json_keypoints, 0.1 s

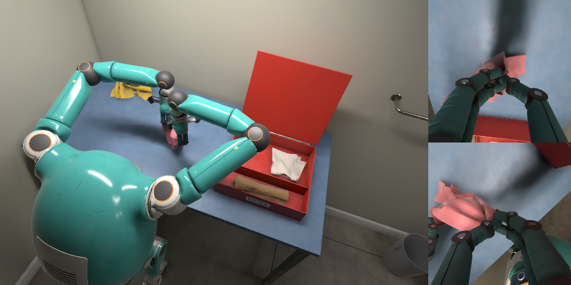R 356 -139 169, -1 -3 -100, -75 -66 3, 0, tips 0 -5 143, 12 0 146, -12 -1 144. L 453 -35 144, -3 -2 -100, 99 10 -3, 0, tips 0 7 145, 12 -4 147, -12 3 144. Base. Camera -246 -440 1053, 59 16 -79, 35 -94 7
{"right": {"points": [357.2, -135.5, 288.7, 363.1, -132.3, 168.4, 348.1, -145.6, 169.0], "thumb": [0.0, -4.9, 143.4], "index": [11.5, 0.5, 145.5], "middle": [-11.5, -0.8, 144.3]}, "left": {"points": [456.1, -33.2, 263.7, 462.6, -34.2, 143.5, 442.7, -36.3, 144.1], "thumb": [0.0, 7.5, 145.2], "index": [11.5, -4.1, 146.6], "middle": [-11.5, 3.1, 144.0]}, "base": [0.0, 0.0, 0.000]}

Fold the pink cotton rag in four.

{"right": {"points": [356.9, -130.5, 308.1, 362.3, -126.9, 187.9, 348.6, -141.5, 188.5], "thumb": [0.0, 5.7, 138.1], "index": [11.5, -8.6, 140.7], "middle": [-11.5, -8.1, 140.5]}, "left": {"points": [448.8, -8.7, 284.2, 454.5, -8.5, 163.9, 434.8, -11.9, 164.6], "thumb": [0.0, -6.9, 137.3], "index": [11.5, 8.5, 140.2], "middle": [-11.5, 9.4, 140.5]}, "base": [0.0, -0.1, 0.000]}
